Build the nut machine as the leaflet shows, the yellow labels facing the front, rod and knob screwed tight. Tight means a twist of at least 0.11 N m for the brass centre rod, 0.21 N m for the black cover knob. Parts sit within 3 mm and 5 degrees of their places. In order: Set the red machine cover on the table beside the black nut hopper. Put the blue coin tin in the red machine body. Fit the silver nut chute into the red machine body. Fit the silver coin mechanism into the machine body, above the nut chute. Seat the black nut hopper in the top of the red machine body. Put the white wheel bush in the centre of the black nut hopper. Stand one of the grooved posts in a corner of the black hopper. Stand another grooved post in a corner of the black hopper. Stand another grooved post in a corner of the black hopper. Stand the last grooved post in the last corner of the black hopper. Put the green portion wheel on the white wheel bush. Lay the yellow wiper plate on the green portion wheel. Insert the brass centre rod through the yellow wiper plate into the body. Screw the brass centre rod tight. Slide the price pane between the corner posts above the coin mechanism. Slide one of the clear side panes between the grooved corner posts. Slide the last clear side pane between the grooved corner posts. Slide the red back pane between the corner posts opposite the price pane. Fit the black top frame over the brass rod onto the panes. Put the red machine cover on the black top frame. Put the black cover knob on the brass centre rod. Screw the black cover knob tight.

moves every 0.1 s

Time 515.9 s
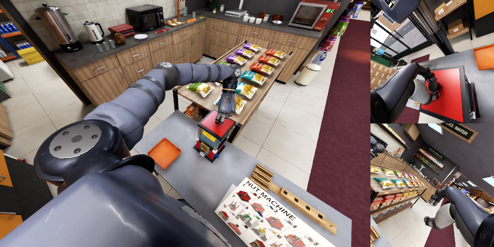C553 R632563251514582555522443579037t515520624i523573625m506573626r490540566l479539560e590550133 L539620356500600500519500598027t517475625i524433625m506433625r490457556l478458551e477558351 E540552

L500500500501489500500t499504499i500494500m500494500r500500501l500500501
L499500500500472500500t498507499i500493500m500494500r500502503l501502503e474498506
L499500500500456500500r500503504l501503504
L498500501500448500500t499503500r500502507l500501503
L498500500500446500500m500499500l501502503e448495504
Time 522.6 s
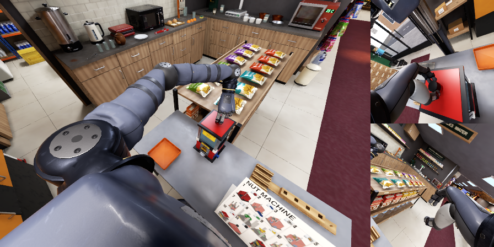C553 R632563251514582555522443579037t515520624i523573625m506573626r490540566l479539560e590550133 L539620356501600500518500598026t518475624i525434625m506432625r490457555l478458551e477559351 E540552

L501499499501489501500t499503500i500496500m500496500
L500500499501472501500t498508500i499491500m500493500r500502504l501502503e476499506
L499500500500455500500r500501503l500501504
L498500501500448500500t499504500r500502506l501502505e447498506
L497500500500446500500t499501500i500499500l500501502
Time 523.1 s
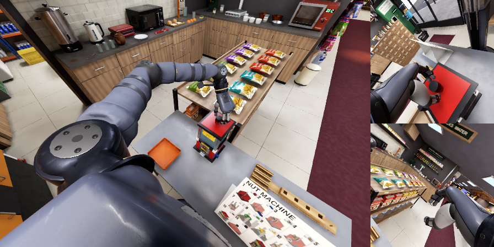C553 R632563251514582555522443579037t515520624i523573625m506573626r490540566l479539560e590549133 L539620356499600501451498587042t516482624i524425625m506425625r490459561l478460555e461558354 E540552

L498500500500447499500l500500502
L500499499500449499500r500500502l500500502e456489498
L501500499500455499500r500500502e469482498
L500500499500463499500r500500502l501500502
L499500500500467500500r500500502e487483499
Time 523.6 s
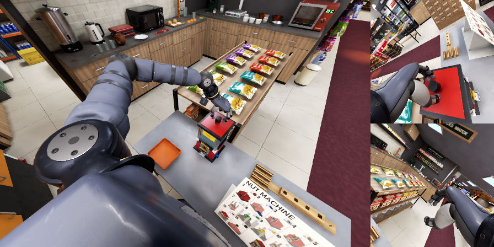C552 R632564251514582555522443579037t515520624i523573625m506573626r490540566l479539560e590549133 L539621356499600500402499521042t515482624i524425625m506425625r490460564l478460558e441553354 E540552

L500500500500468500500r500500502
L500500500500469499500l500501501e497486500
Re500499500 L500500499500470499500
L500500499500470500500e502500501
Re500505501 L500500500500466501500
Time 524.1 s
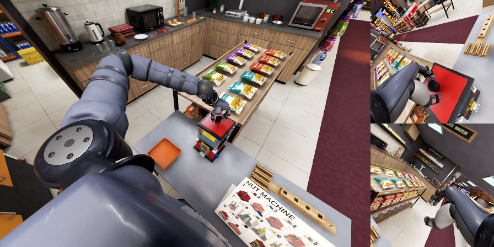C552 R632564251514582555522443579037t515520624i523573625m506573626r490540566l479539560e590550133 L539621356499600500407499464042t515482624i524425625m506425625r490460566l478461559e439548354 E540552

L501498501500462500500e513505503
L500501500500458500500
L501499500501452500500
L501500500500447500500e542506503
L501500500500446500500
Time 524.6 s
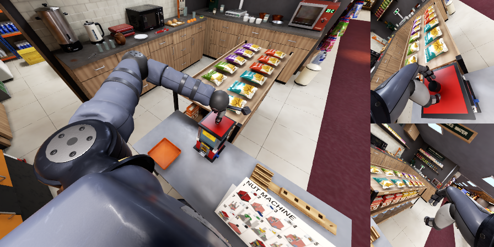C552 R632563251514582555522443579037t515520624i523573625m506573626r490540566l479539560e590550133 L539620356501600499469500405042t515482624i524425625m506425625r490460566l478461559e452551355 E540552

L500500500501451501500
L499501499500465502500
L499501499500480501500
L499501500500491501500
R498499500
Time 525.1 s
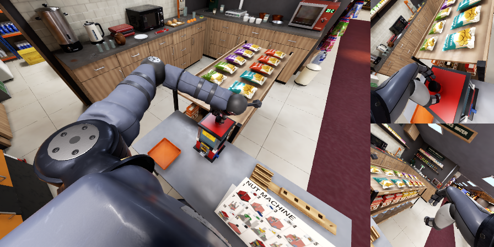C552 R632563251514582555522443579037t515520624i523573625m506573626r490540566l479539560e590550133 L539620356500600500514500401042t515482624i524425625m506425625r490460566l478461559e467555354 E540552

hold
hold
L500500500500501500500t500493500i500506500m500507500
L500500500500502500500t500494500m500506500
L499500500500505500500t500491499i499504500m500504499r500500499e496495501
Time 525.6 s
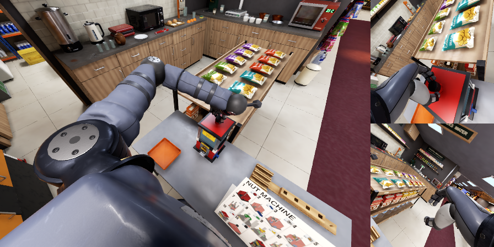C552 R632563251514582555522443579037t515520624i523573625m506573626r490540566l479539560e590550133 L539620356500600500512500401031t515477624i524430625m506430625r490460566l478461559e466555354 E540552

L499500500500511500500t500499500i500502500m500503500r500500501
L500499500500528500500t500497500i500504500m500505500
L500499500499545500500r500500501e459491503
L499500500499552500500t500497500i500504500m500499500
L499500500500553499500t500493498i500503499m500504498r500500499e456492498
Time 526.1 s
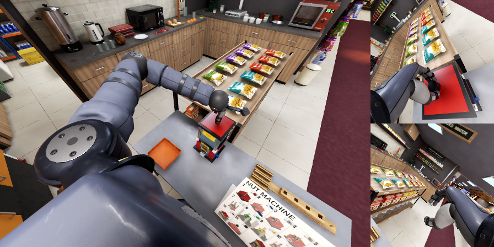C552 R632563251514582555522443579037t515520624i523573625m506573626r490540566l479539560e590550133 L539621356499600499445499416026t516474624i524434625m506432625r490460566l478461559e452551355 E540552

L499500500500550499500t500481494i499508497m499510496r500500497l501499498
Re501499500 L499500500500546499500t501471489i498513495m499516494e475485497
L500499500500540499500t501471489i498514495r500500497l501499497
L500499501499534499500i498514496m500516494r500500497
L500499501499530500500r500500497l500500498
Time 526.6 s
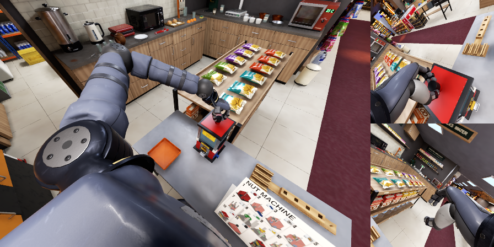C552 R632563251514582555522443579037t515520624i523573625m506573626r490540566l479539560e590550133 L539621356499600500402499478021t517471624i524435625m506434625r490460562l479460556e440545354 E540552

L500499501500528500500t501474490i498512496m500514494r500500497l500500498
L500499501500528499500t500473490r500500497l500500498
L501499501500529499500t500475491i498511496l500499498e502516501
L501499501500530500500t500477492i499510497m499513495r500499497l500499498
L501499501500532500500t499478492m499512495l500499498
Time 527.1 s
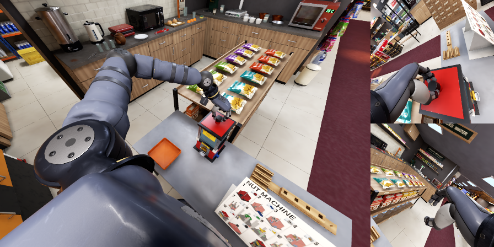C552 R632563251514582555522443579037t515520624i523573625m506573626r490540566l479539560e590550133 L539620356499600500405499532022t517472624i524435625m506434625r490459558l478459553e442549354 E540552

L501499500500538500500t499479493m500512496l500499498
L501499500500545500500i498509497m500511496r500499499
L501499500499550500500e540511501
L501499500499552500500t499480494r500499499
L502499500500554500500r500499499e554504496
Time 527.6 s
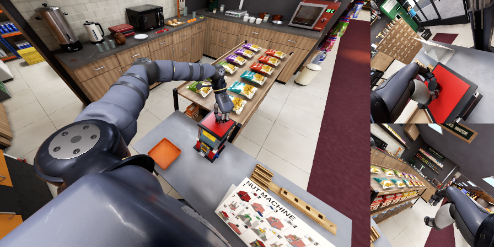C553 R632563251514582555522443579037t515520624i523573625m506573626r490540566l479539560e590550133 L539621356501600500465500594022t516472624i523435625m506434625r490458556l478458551e459556354 E540552

L502499499500554501500t498479493i499510497m500512495
L502498499500542501500
L501498499500528501500t498477492
L501498498500515501500
hold
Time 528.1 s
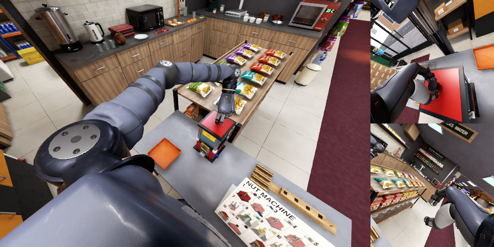C553 R632563251514583555522444580037t515520624i523573625m506573626r490540566l479539560e590550133 L539621356500600500520500598022t516472624i524435625m507434625r490458556l478458551e477557351 E540552

hold
L502498498
R501500498
R501500499 L501498498
Lt499481494i499508498m499511496e500495500
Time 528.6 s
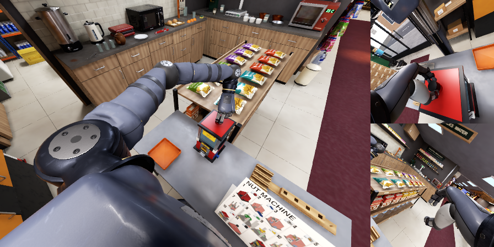C553 R632563251514582555522443579037t515520624i523573625m506573626r490540566l479539560e590550133 L539621356500600500520500598022t516472624i524435625m507434625r490458556l478458551e478557351 E540552

Lt499492498i499503499m500505498
L501498498501500500500t500501500i500499500m500499500
Lt500502500i500498500m500498500
L501499499500499501500t500502500i500497500m500497500
L501499499500496501500t499503500i500496500m500496500
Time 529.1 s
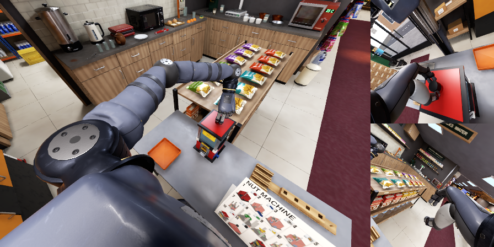C552 R632563251514582555522443579037t515520624i523573625m506573626r490540566l479539560e590550133 L539620356500600500519500598029t517476624i524432625m507431625r490458556l478458551e477556352 E540552

L500500499500491500500t499507500i500493500m500493500r500500503l501502502
L499500500500476500500t498507500r500501504l500501503
L498500501500458501500i500496500r500503504l500502506e459500507
L498500501500448500500t499501500r500501505l500501504
L498500500500446500500e446496504
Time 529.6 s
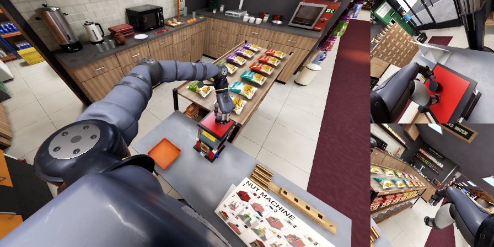C553 R632563251514582555522443579037t515520624i523573625m506573626r490540566l479539560e590550133 L539620356499600500454499589042t515482624i524426625m507425625r490460562l478461557e462557354 E540552

L499500500500447500500t500499500r500500504l501500502
L500499500500448499500i500499500e456487499
L501499499500454499500r500500502l500500502e466482498
L500499499500462499500
R500500500 L500500499500467500500r500500501l500500501e488480498
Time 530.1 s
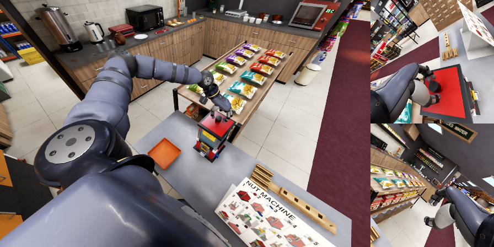C552 R632563251514582555522443579037t515520624i523573625m506573626r490540566l479539560e590550133 L539620356499600500403499524042t515482624i524425625m507425625r490460565l478461559e442549354 E540552

L499501500500469500500
L499500500500470500500e496490499
L500500499500471500500
L500500499500471500500
L500500500500468500500
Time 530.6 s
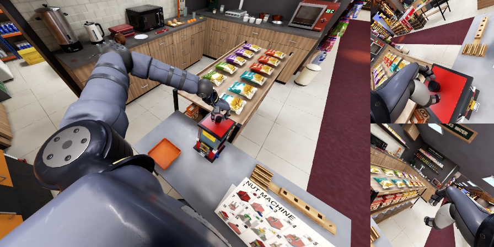C552 R632564251514582555522443579037t515520624i523573625m506573626r490540566l479539560e590550133 L538621356499600499405499469042t515482624i524425625m507425625r490460566l478461559e440545354 E540552

L500500501500463500500
L501499501501460500500
L501499501501455500500
L501500500501449500500e539510503
L501500500500446500500
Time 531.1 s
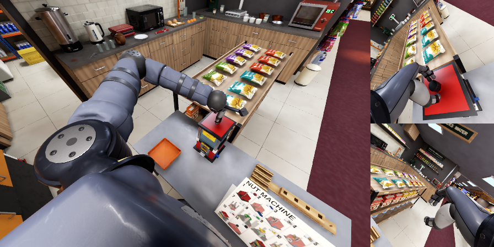C552 R632563251514582555522443579037t515520624i523573625m506573626r490540566l479539560e590549133 L539620356501600499461500408042t515482624i524425625m507425625r490460566l478461559e451550355 E540552

L501500500500447501500e548507499
L500501499500459501500
L500500499501474501500
L499500500500487501500
hold
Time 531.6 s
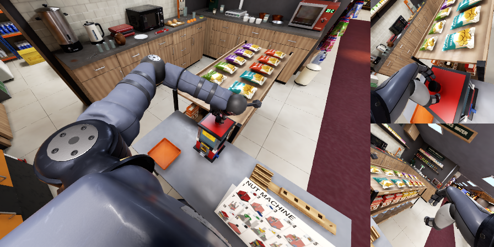C552 R632563251514582555522443579037t515520624i523573625m506573626r490540566l479539560e590550133 L539620356501600500514500401042t515482624i524425625m507425625r490460566l478461559e467554354 E540552

L499500500
hold
Lt500497500i500502500m500504500
L500500500500501500500t500489500i500511500m500511500
L500500500500502500500t500489500
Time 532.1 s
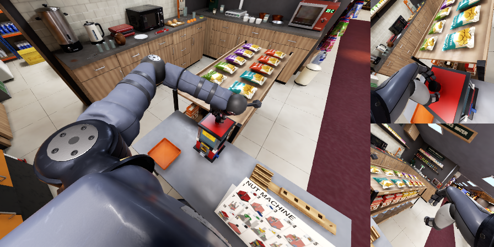C552 R632563251514582555522443579037t515520624i523573625m506573626r490540566l479539560e590550133 L539620356500600500513500401029t515475624i524431625m507431626r490460566l478461559e467554354 E540552

L499500500500505500500t500496500i500504500m500505500
L499500500500510500500
L500500500500526500500t501489497i499505499m499507497r500500499l501500499e478492503
L500500500500543500500t502477492i498511497m499512495r500500497l501500497
L499499499500552500500t502468487i498515495m499516493
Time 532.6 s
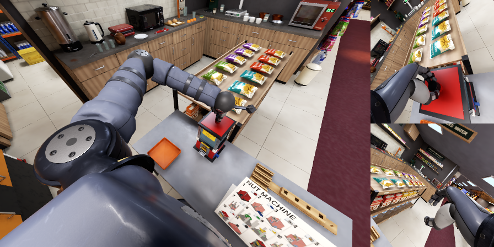C552 R632562251514582555522443579037t515520624i523573625m506573626r490540566l479539560e590550134 L539619356499600500465499406022t517472624i524435625m506434625r490460564l479461557e457550355 E540552

L499499500500554500500t501470489i498513496r500500497l500500497e456492498
L499499501500550499500t501471489i498514496r500500497l500500498
Re500498500 L500499500499546499500l500500498e475484497
L500499500499541500500t500473490i498512496m500515494r500500497l501499498
L500499500500534500500t499477492i498511497m500514495l501499498
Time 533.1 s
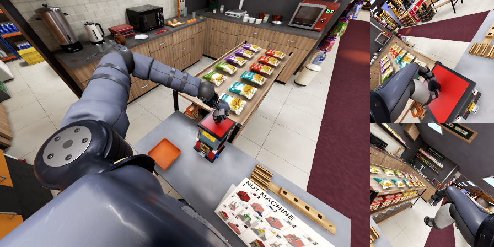C552 R632564251514582555522443579037t515520624i523573625m506573626r490540566l479539560e590550133 L539621356499600500406499466021t517471624i523435625m505434625r491460560l479460554e441546354 E540552

L500499500500530499500t499479493i499510497m500512496r500499497l500499498
L500499501499528499500t498482494i499508498m501511496l500500498
L500499501500528500500t498488497i499505499m501508498r499499498l500499498
L501499501500529500500t497489497i499504499m500507498r499499498l500499499e500520501
L501499500500530500500t497488496i499505498m500508497e501530500
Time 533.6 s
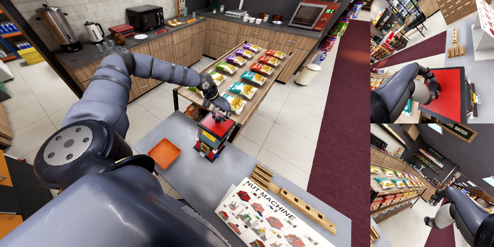C552 R632563251514582555522443579037t515520624i523573625m506573626r490540566l479539560e590550134 L539620356499600500402499519023t516473624i524435625m506434626r490459557l479459551e441547354 E540552

L500499500500532500500t498484495i499505498r500499499e507532500
L500499501500540500500t498483494i499506498m500509496r500498499
L500499501499548500500t499477492i499509497m500511495
L501499500499552500500t500474491i498512497m499514494
L501499500500553500500t500472489i498513496m499516493
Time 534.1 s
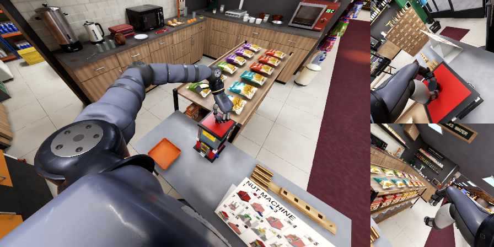C552 R632563251514582555522443579037t515520624i523573625m506573626r490540566l479539560e590550133 L539621356500600500448500586022t515472624i524435625m506434625r490457556l478458551e454559354 E540552

L501499499500554500500e555501497
L501499499500553501500t500474490i498512496m500515494e556493494
L502498499501541501500t499475491i499511496m500514494
L501498498501527501500t499477492i499510497m500513495
L501498498501514501500t498479493i499509498m499512496
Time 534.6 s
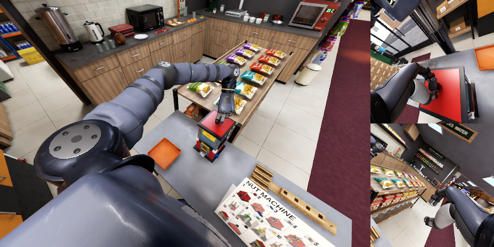C553 R632563251514582555522443579037t515520624i523573625m506573626r490540566l479539560e590550133 L539620356501600500519500598022t516472624i524436625m506434625r490457556l478458551e475558352 E540552

Lt498480494i498508498m499511496
R500500498 Lt498481494i498507498
Lt497483495i499506498m500510496
Lt497484495m500509496
Lt498487497i499504499m500507498
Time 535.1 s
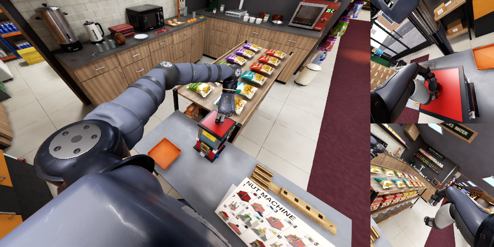C553 R632563251514582555522443579037t515520624i523573625m506573626r490540566l479539560e590550133 L539620356500600500520500598022t515473624i524436625m506434625r490457556l478458551e477558351 E540552

R500500500 Lt499495499i499502500m500503499
Lt500501500i500499500m500499500
L501499499500499500500t500501500i500498500m500498500
L501499499500498500500t500502500i500497500m500497500
L500499499501495501500t499503500i500496500m500496500
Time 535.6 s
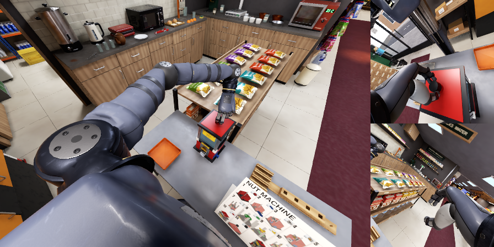C552 R632563251514582555522443579037t515520624i523573625m506573626r490540566l479539560e590550133 L539620356500600500518500598029t516476625i524432625m506431626r490457556l478458551e477558352 E540552

L500500500501491501500t499508500i500492500m500492500r500501502l500501503
L499500500500475500500t499508499r500502506
L499500500500457500500t500504500m500496500r500502504l501503504e460499508
L498500501500448500500r500503504l501501504
L498500501500446500500t500499500r500502504l500500503
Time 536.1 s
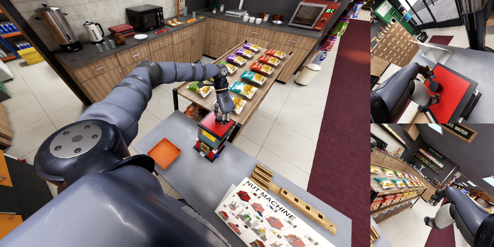C553 R632563251514582555522443579037t515520624i523573625m506573626r490540566l479539560e590550133 L539620356499600501453499588043t515483624i524425625m506424626r490460562l479461556e461558354 E540552

L498500500500446499500t500499500l500500503e449493501
L500499499500448499500
L500499499500455499500r500499502l500500502e468484498
L500500499500462499500l500500501
L500500500500466500500
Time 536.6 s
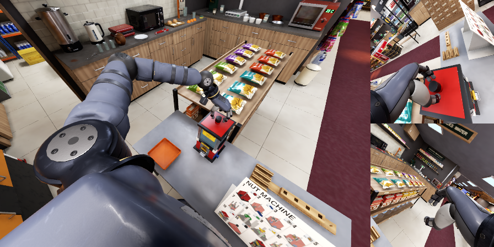C552 R632563251514582555522443579037t515520624i523573625m506573626r490540566l479539560e590550133 L539620356499600500402499522042t515482624i524425625m506424626r490460565l478461559e441552354 E540552

L500500500500468500500e492484500
L500500500500469499500e496482499
Re500498500 L500500499500470499500
L500499499500470500500
L500499500500467500500
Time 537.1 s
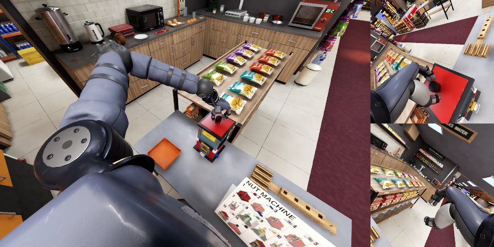C552 R632563251514582555522443579037t515520624i523573625m506573626r490540566l479539560e590549133 L539620356500600500406499465042t515482624i524425625m506424626r490460566l478461559e440545354 E540552

L500501500500462500500
L501499501500458500500
L501500501500453500500
R501500500 L501500500500448500500e540508503
L501500500500446501500
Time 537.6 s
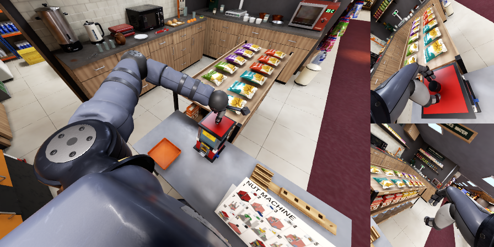C552 R632563251514582555522443579037t515520624i523573625m506573626r490540566l479539560e590549133 L539620356501600499466499406042t515482624i524425625m506424626r490460566l478461559e452551355 E540552

L500500500501450501500
L500501499500464501500e535505497
L499500500500478501500
L498500500500490501500
hold
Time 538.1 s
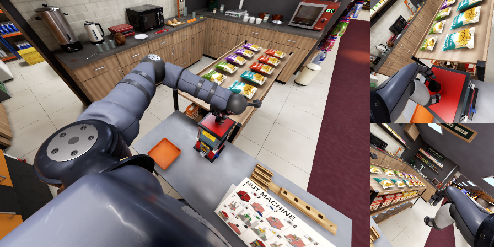C552 R632563251514582555522443579037t515520624i523573625m506573626r490540566l479539560e590549133 L539620356501600500514500401042t515482624i524425625m506424626r490460566l478461559e467553354 E540552

L499500500
L500500500500500501500
hold
hold
L500500500500501500500t500494500i500506500m500507499
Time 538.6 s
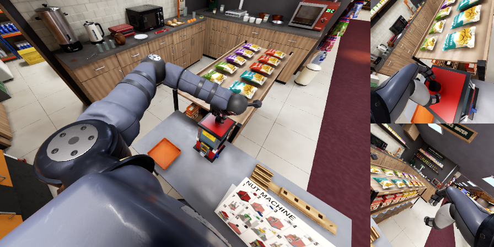C552 R632563251514582555522443579037t515520624i523573625m506573626r490540566l479539560e590549133 L539620356500600500514500401042t515482624i524425625m506424626r490460566l478461559e467553354 E540552

L500500500500502500500
L499499500500505500500t500491499i499504500m500505499r500500499
L499499500500511500500t500498500i500502500m500502500r500500501
L500500501500528500500t500497500i500504500m500504500
L500501501499544500500t500502500r500500501
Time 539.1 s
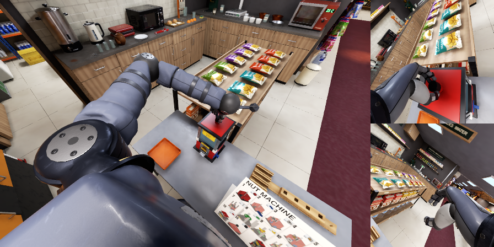C552 R632563251514582555522443579037t515520624i523573625m506573626r490540566l479539560e590549133 L539620356499600500482500402027t515475624i524433625m506432625r490460566l478461559e461552355 E540552

L499500500499552499500i500505500m500499500e452490501
L499499500500554499500t500488497i499504498m500504498r500500498l501500499
L499499499500550499500t502475493i498509497m500510496r500500497l501500497
Re501500500 L500500498499546499500t503469489i498514495m500514495r500500497e476485497
L501499499499540499500i498516495r500500497l501500497
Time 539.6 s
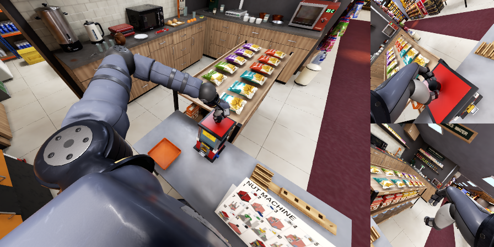C553 R632563251514582555522443579037t515520624i523573625m506573626r490540566l479539560e590549133 L539620356499600500411499455022t516471624i523433625m506434624r490460563l479461557e442547354 E540552

L501499499500534499500i498518495m499514495r500500497
L501499499500530499500t503472489r500500497l500500498
L501499499500528500500i498516495r500500497l500500498
L501499499500528500500t502480494i499512496m501508497r500500497l500500498
Re499500500 L501499499500530500500t502484495i499510497m501506498r500499497l500499498e501521501
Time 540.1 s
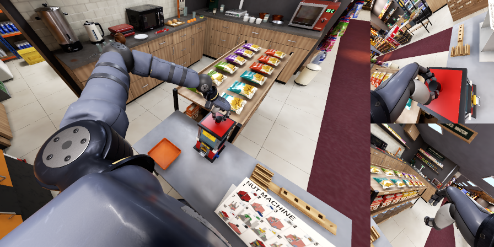C553 R632563251514582555522443579037t515520624i523573625m506573626r490540566l479539560e590549133 L539620356499600500400499509022t515472624i524434625m506435624r491460559l479461553e441544354 E540552

L500499499500530500500i499509497l500499498e501531500
L500499499500532500500e508531500
L500499499500540500500t501486496i499508498m500505498r499499499l500499499
L500499499499548500500t501484495i499509497m500506497
L500499499500552500500t501481494i499511497m500508497r499499499l500499499
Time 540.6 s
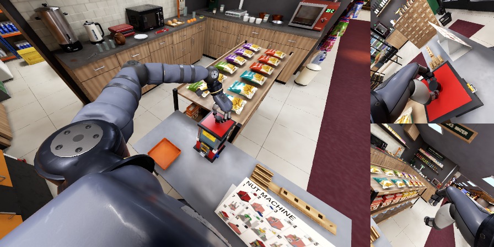C553 R632563251514582555522443579037t515520624i523573625m506573626r490540566l479539560e590550133 L539621356500600500434500575023t515472624i524434625m506435624r490459557l478459551e449558354 E540552

L500499498500554500500r500498499
L500499498500554500500t502477492i498513496m500510496e553501496
L500498499500552500500t503473490i498514495m499511495e553492494
L499498499501540501500t503470489i498515495m499512495
L499498499501525501500
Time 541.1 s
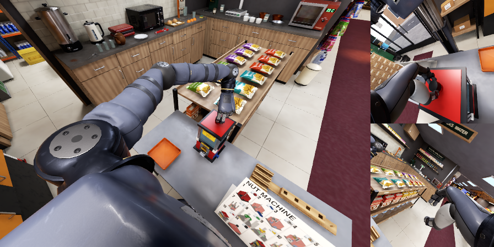C553 R632563251514583555522444580037t515520624i523573625m506573626r490540566l479539560e590550133 L539620356500600499514500599022t515472624i524434625m505436624r490457556l478458551e474559352 E540552

L499498499501512501500
Lt503472490i498514496m500510496
Lt502474491i498513496m500509496
Lt502476492i498512497m500508497
Lt501483495i498509498m500506498
